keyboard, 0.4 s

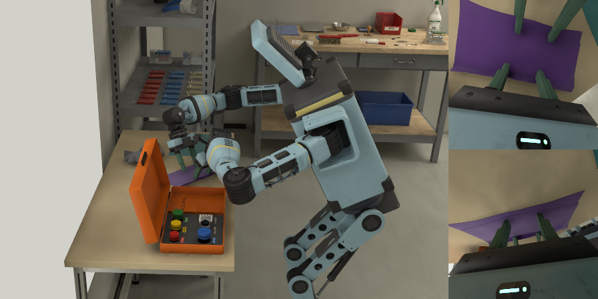R -113 1035 2107, 33 88 -33, 73 -1 69, 55. L -60 1036 2039, -31 89 34, 73 -1 69, 56. Base. Camera 1052, 1 41 91, 100 -3 0

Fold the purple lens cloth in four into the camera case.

L> x1
